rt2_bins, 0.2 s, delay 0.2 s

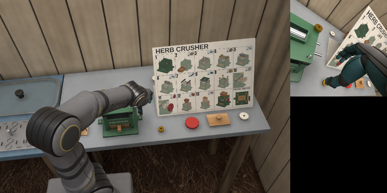R 394 -165 157, 0 1 -100, 90 -43 0, 51, tips 12 7 104, 18 71 105, 3 71 105. Base. Camera -266 -168 956, 66 0 -75, -6 -100 -5

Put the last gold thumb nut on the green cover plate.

0 127 114 105 128 127 187 92 128 128 128 128 128 128 128 128 128 128 128 128
